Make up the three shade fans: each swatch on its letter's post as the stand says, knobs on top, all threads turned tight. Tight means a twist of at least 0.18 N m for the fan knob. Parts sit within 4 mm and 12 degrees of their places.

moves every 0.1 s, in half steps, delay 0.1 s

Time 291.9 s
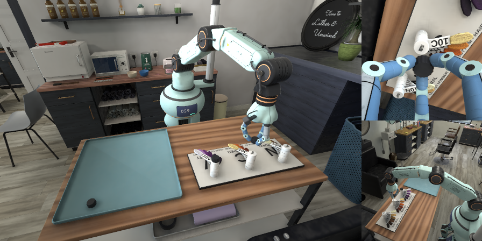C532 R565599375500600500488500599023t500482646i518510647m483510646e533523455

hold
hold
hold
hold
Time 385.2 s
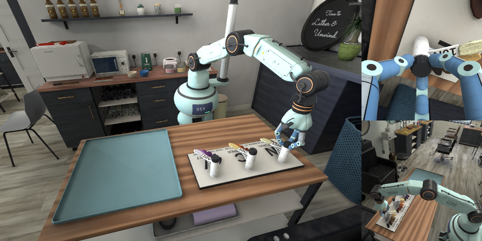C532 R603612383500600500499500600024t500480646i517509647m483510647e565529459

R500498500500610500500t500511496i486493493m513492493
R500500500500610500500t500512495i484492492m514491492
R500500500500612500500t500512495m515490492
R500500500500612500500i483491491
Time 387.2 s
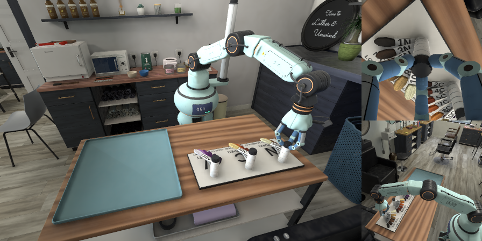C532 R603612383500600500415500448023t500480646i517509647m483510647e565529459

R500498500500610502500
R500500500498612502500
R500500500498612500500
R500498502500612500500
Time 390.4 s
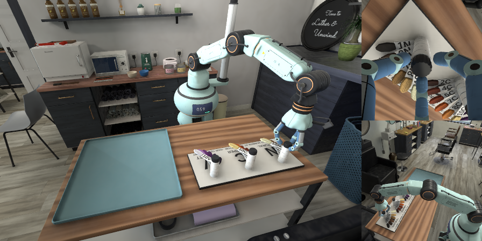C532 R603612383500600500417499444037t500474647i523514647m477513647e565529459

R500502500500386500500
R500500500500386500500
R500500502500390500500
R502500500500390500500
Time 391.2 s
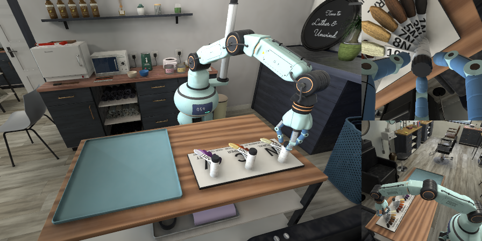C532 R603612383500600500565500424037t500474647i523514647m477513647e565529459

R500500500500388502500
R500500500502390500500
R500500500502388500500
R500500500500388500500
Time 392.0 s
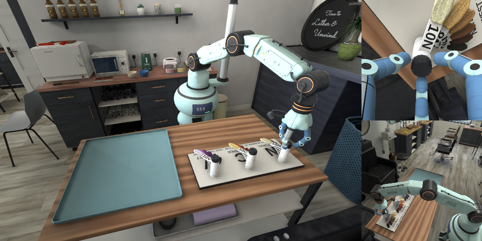C532 R603612383500600500570500572037t500474647i523514647m477513647e565529459

R500500500500388500500
R500500500500388500500
R500500500500414500500
R500500500500458500500
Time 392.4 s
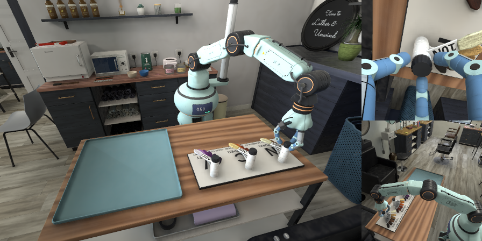C532 R603612383500600500494500600037t500474647i523514647m477513647e565529459

hold
hold
R500500500500500500500t500505500i495497500m505497500
hold
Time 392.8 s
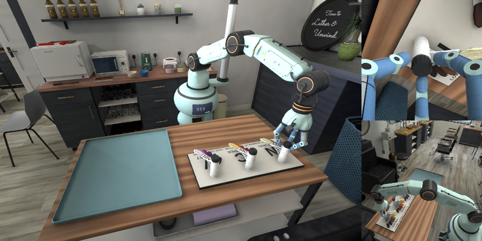C532 R603612383500600500475500597037t500474647i523514647m477513647e565529459

Rt500506500i495497500m505497500
Rt500506500i495497500m505497500
Rt500501500i498498500m501499500
Rt500505498i494496497m506496497
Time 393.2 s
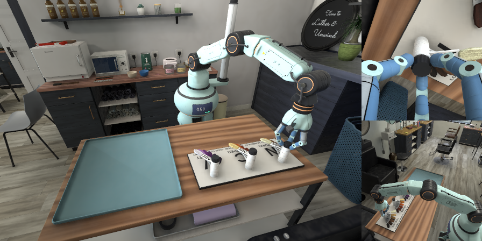C532 R603612383500600500475500597026t500479648i518511648m482511648e565529459

Rt500509495i488493493m512493493
Rt500513494i484491491m516491491
R500500500500508500500
R500498500500546500500i486491492
R500498500500588500500
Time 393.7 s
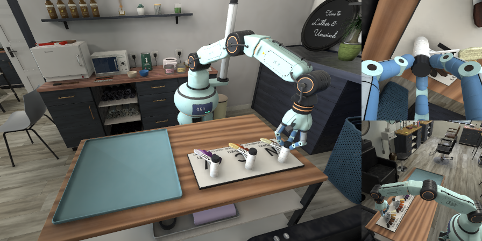C532 R603612383500600500477500597024t500480647i517510646m483510646e565529459

R500498500500608500500
R500498500498612500500
R500498500498612500500
R500498500500612500500i484493492m513490492
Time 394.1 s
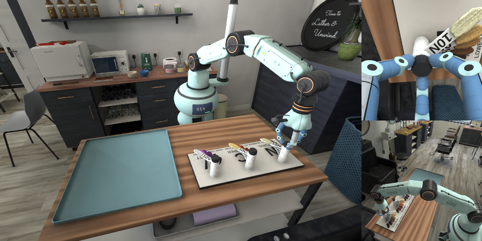C532 R603612383500600500548500588023t500480646i517509646m484511646e565529459

R500498500500610500500
R500498500500610500500
R500498500500612500500
R500498500500612500500
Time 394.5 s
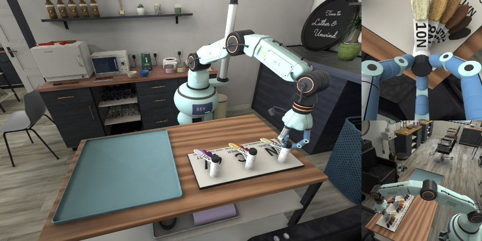C532 R603612383499600500597501523023t500480647i517510646m484510646e565529459

R500498500500612500500
R500498500500610498500
R500498500498610498500
R500498500500612500500
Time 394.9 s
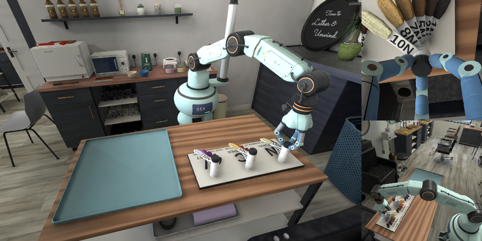C532 R603612383500600500582501443023t500480647i517510646m483510646e565529459

R500498500500612500500
R500498500500610500500
R500498500500610500500
R500498500500612500500
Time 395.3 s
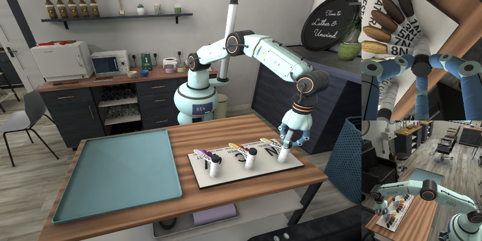C532 R603612383500600500514500401023t500480647i517510646m483510646e565529459

R500498500498612500500
R500498500498612500500
R500498500500612500500
R500498500500614500500
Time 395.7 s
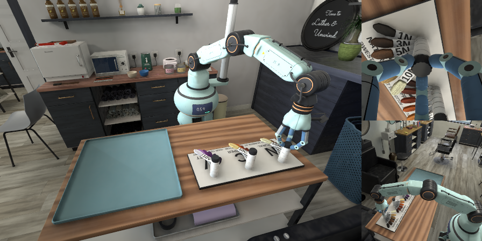C532 R603612383500600500436500423023t500480647i517510646m483510646e565529459

R500498500500612500500
R500498500500608500500
R500498500500612500500
R500498500500612500500i485493492m513490492
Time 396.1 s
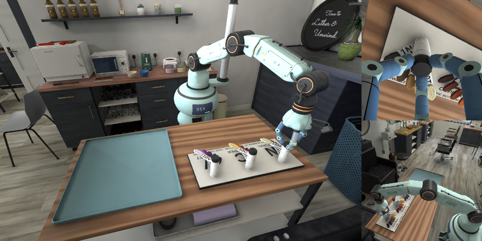C532 R603612383500600500400500496023t500480647i517510646m483510646e565529459

R500498500500612500500
R500498500500604500500
R500498500500564500500
R500498500500524502500
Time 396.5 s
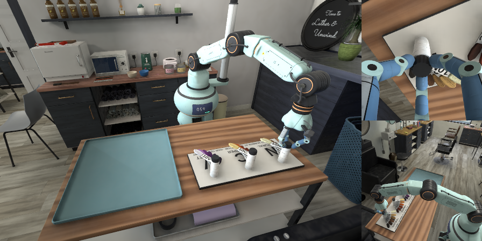C532 R603612383500600500428500570023t500480646i517510646m483510646e565529459

hold
R500498500500500500500
Rt500509496i489495495m510492495
Rt500503499i496498499m504497499
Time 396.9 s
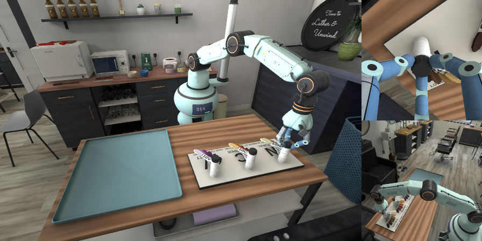C532 R603612383499600500436499577023t500480646i517510646m483510646e565529459

Rt500499500i501501500m499501500
Rt500497500i503501500m497501500
Rt500495499i504502499m496502499
Rt500495500i505502500m496502500
Ri503502500m497502500
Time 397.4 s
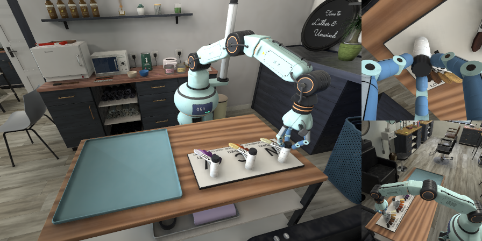C532 R603612383500600500436499577030t500477647i519512646m480511647e565529459

Rt500499500
R500502500500494500500
R500502500500456500500
R500500500500416500500
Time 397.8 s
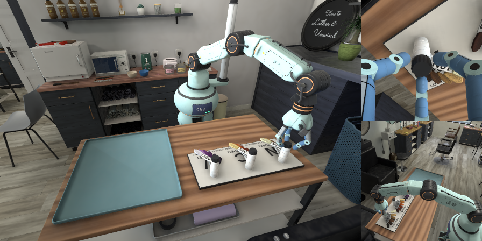C532 R603612383500600500435499576036t500474646i522513647m477513647e565529459

R500500500500400500500
R500500500500396500500
R500500500500394500500
R500500500500396500500
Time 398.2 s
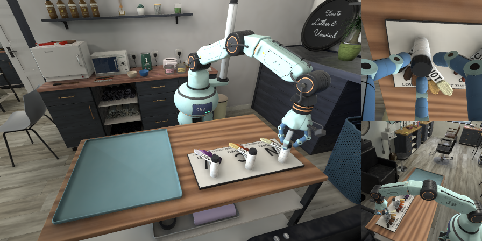C532 R603612383499600500401499517036t500474646i522513647m477513647e565529459

R500500500500394500500
R500500500500396500500
R500500500500394500500
R500500500502396500500
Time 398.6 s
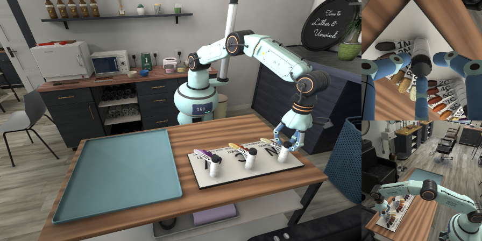C532 R603612383500600500419499442036t500474646i522513647m477513647e565529459

R500500500502396500500
R500500500500394500500
R500500500500396500500
R500500500500396500500
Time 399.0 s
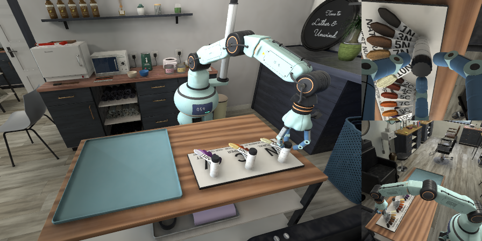C532 R603612383500600500484500401036t500474646i522513647m477513647e565529459

R500500500500396500500
R500500500500396500500
R500500500500394500500
R500500500500396500500
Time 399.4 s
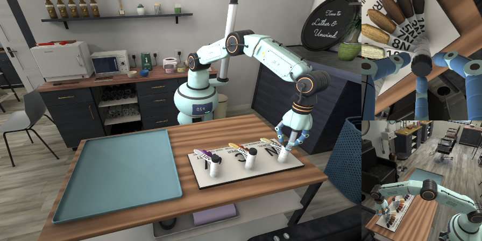C532 R603612383500600500559500419036t500474646i522513647m477513647e565529459

R500500500500396500500
R500500500500404502500
R500500500500438502500
hold
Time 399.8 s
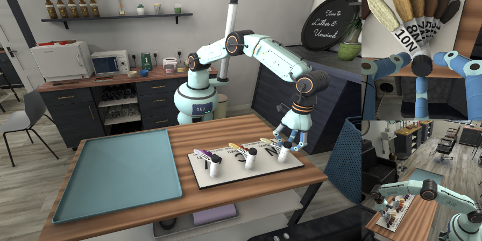C532 R603612383500600500598500482036t500474646i522513647m477513647e565529459

hold
hold
Rt500504500i496497500m504498500
hold
Rt500504500i496497500m504498500
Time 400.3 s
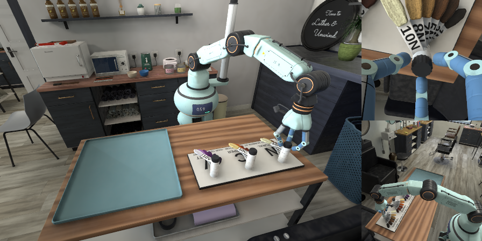C532 R603612383499600500600501492035t500475646i522513647m478513647e565529459

Rt500504500i496497500m504497500
Rt500504500i496497500m504497500
Rt500499500i500500499m504497500
Rt500504498i493496497m506497497
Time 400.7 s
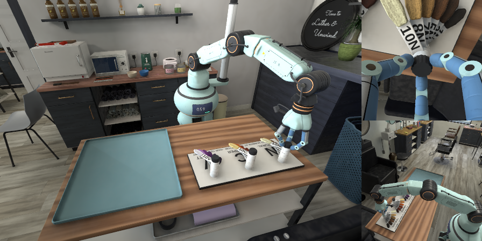C532 R603612383499600500600501492026t500479647i518510647m482510647e565529459

Rt500514493i481489489m518490489
Rt500519491i476486486m522487486
Rm521488487
R500500500500524500500
R500500500500568500500
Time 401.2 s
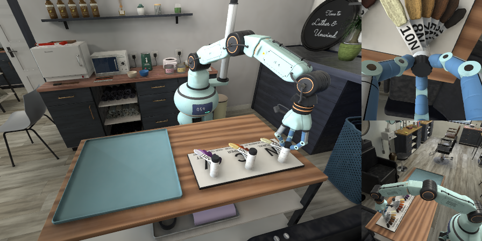C532 R603612383499600500600501492022t500481646i517509646m484509646e565529459

R500500500500600500500
R500500500500610500500t500518491i476487485m522487486
R500500500500610500500t500520489i474485482m525485483
R500500500498612500500t500522488i471484480m528484481
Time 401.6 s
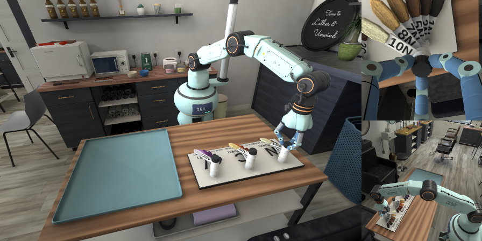C532 R603612383499600500575501434022t500481646i517509646m484509646e565530459

R500500502498594500500t500524487i470483479m529483479
R500500502500566498500t500521489i473485482m526485482
R500500500500546498500t500516492i478488487m520487487
R500500500500538500500
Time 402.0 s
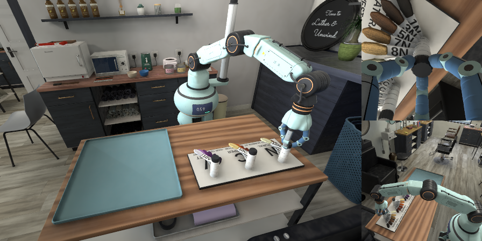C532 R603612383500600500517500401022t500481646i517509646m484510646e565529459

R500500500500538500500t500519491i474487484m523485485
R500502500500540500500t500521489i471485481m525483482
R500502500500538500500t500523487i469484478m528482479
R502502500500538500500
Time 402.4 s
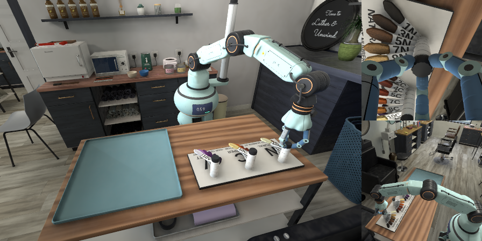C532 R603612383500600500487500401022t500481646i517509646m485510646e565529459

R502502500500538500500m527481479
R500500500500538500500
R500502500500538500500
R500502500500540500500
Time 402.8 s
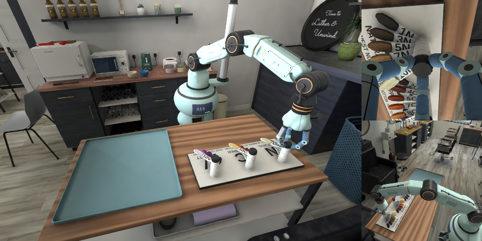C532 R603613383500600500460500408022t500481645i518508646m485510646e565529459

R502502500500538500500
R502502500500538500500
R500502500500538500500i468486478m526480480
R500502500500540500500
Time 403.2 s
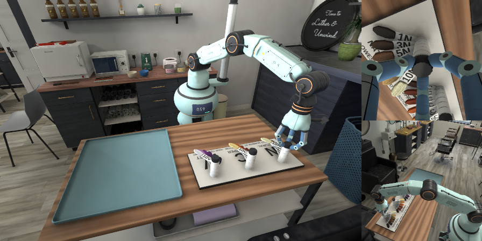C532 R603613383500600500436500423022t500481645i518508646m485511646e565529459

R502502500500530502500
R502502500500514502500
R500502500500504500500
Ri467487478m525479479
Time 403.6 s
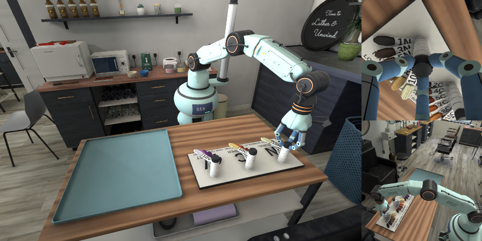C532 R603613384499600500421499438022t500481645i518508646m485511646e565529459

hold
R500502500500508500500
R500502500500522500500
R500502500500530500500
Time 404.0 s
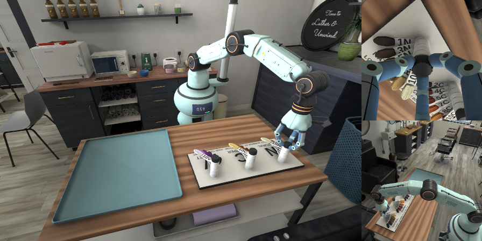C532 R603613384500600500420500440022t500481645i518508646m485510645e565529459

R500502500500534500500t501523487m525478480
R500502500500528500500
hold
hold
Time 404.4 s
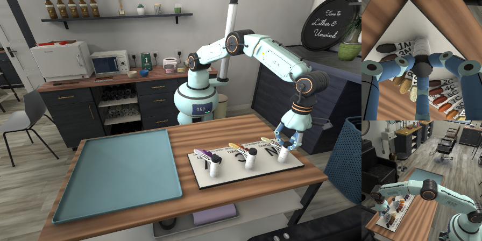C532 R603613384500600500409500458022t500481645i518508646m485511645e565529459

Rt501523487i466488478m524477480
hold
Rt500512495i482493491m514489492
Rt500501500i500499500m501500500
Rt500498500i502501500m498501500
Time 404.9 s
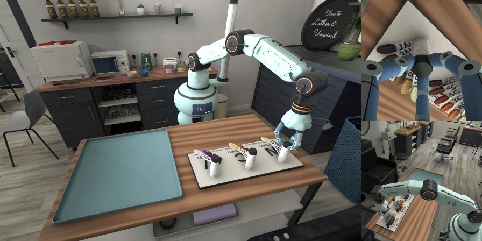C532 R603613384500600500409500459022t500481646i518508646m485511646e565529459

R500502498t500496500i503502500m496501500
Rt500489500i508506500m489504500
Rt500486500i510508500m486505500
Rt500491500i507506500m490504500
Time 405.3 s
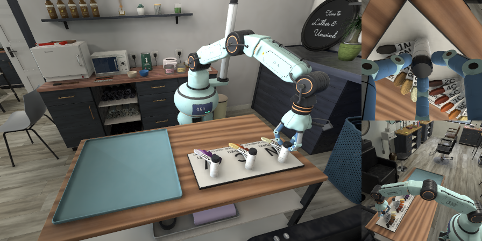C532 R603613383500600500409500459037t500473646i524512647m479514646e565529459

Ri503503500m495502501
Rt500500501
hold
R500488500
R500470500
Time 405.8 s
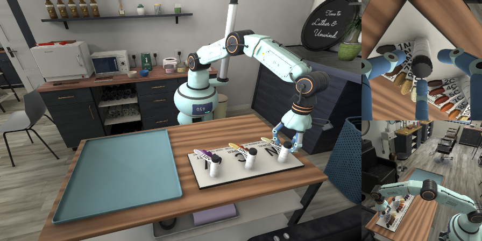C532 R603613383500600500409500459051t500467647i529516647m471517647e565529459

R500448502
R500430504
R498424516
R495430532
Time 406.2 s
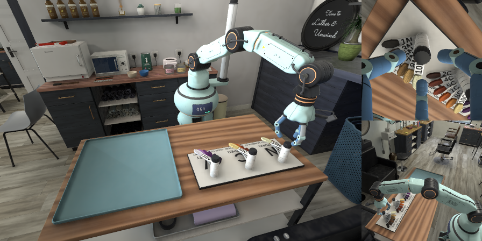C532 R603602384500600500409500459050t500467647i529516647m471517647e564525461

R489440547
R485452561
R485462561
R489472549
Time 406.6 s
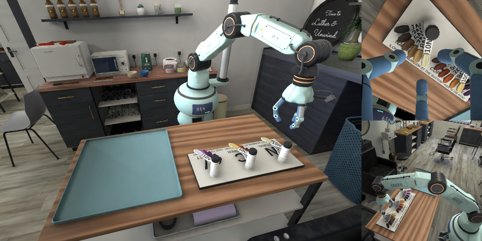C532 R601589393500600499409500459050t500467647i529516647m471517647e561510469

R495486530
R499494512
R500500502
hold
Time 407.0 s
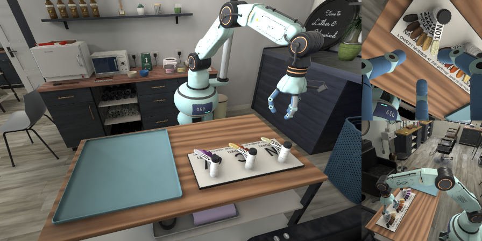C532 R599585401500600499409500459050t500467647i529516647m471517647e559502475

hold
hold
hold
hold
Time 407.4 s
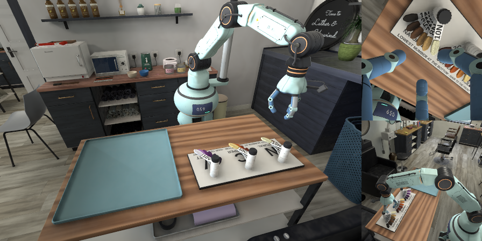C532 R599585401500600500409500459050t500467647i529516647m471517647e559502475

hold
hold
hold
hold
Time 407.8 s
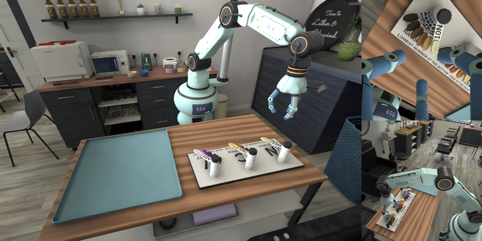C532 R599585401500600500409500459050t500467647i529516647m471517647e559502475

done
